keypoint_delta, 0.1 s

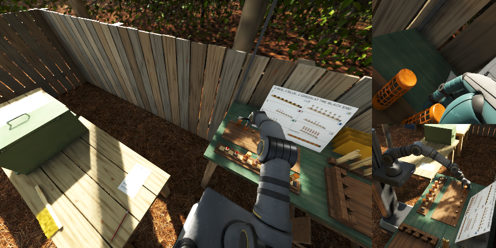R 428 664 544, 2 100 3, 52 -3 85, 20, tips 13 21 105, 21 53 106, 5 55 106. Base. Camera 725, 0 77 64, 100 0 0

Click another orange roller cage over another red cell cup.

R501501499508499516490500486t502516495i498495497m500493496 B500500500
